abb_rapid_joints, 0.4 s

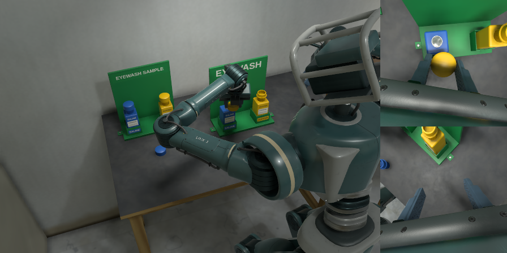R joints 91 78 -66 133 -79 84 15, 364 -237 219, 31 28 -91, 68 -74 0, 73. L joints 87 29 -78 112 -107 85 50, 459 27 161, 35 -22 -91, -53 -85 0, 43. Torso joints 326. Base. Camera -393 670 997, 66 -35 -66, -51 -86 -6
T_ROB_R: MoveAbsJ [91.3,77.6,-66.3,133.0,-78.7,83.8,15.1], vmax, fine, tool0;
T_ROB_R: g_MoveTo 72.6;
T_ROB_L: MoveAbsJ [87.3,29.0,-77.6,112.0,-106.7,85.4,49.7], vmax, fine, tool0;
T_ROB_L: g_MoveTo 42.8;
Set_torso [325.6];
Set_base [0.0,0.0,0.0];

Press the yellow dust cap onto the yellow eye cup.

T_ROB_R: MoveAbsJ [91.4,77.5,-66.3,133.0,-78.6,83.8,15.1], vmax, fine, tool0;
T_ROB_L: MoveAbsJ [89.8,14.5,-77.2,104.3,-105.2,85.7,47.4], vmax, fine, tool0;
T_ROB_L: g_MoveTo 32.7;
Set_base [-0.2,0.0,0.0];
